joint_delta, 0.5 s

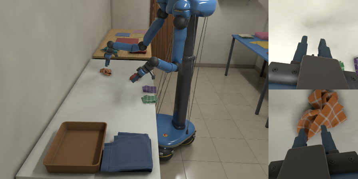R joints 12 24 75 -2 -88 14, 609 -335 101, 18 -8 -98, -43 -90 -1, 36. L joints 34 -5 123 34 -92 -59, 467 321 209, 60 -28 -75, -53 -84 -12, 28. Torso joints 762. Base. Camera 824 1898 950, -20 -87 -45, -98 21 2

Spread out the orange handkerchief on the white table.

R442531409507469694497 B500500500
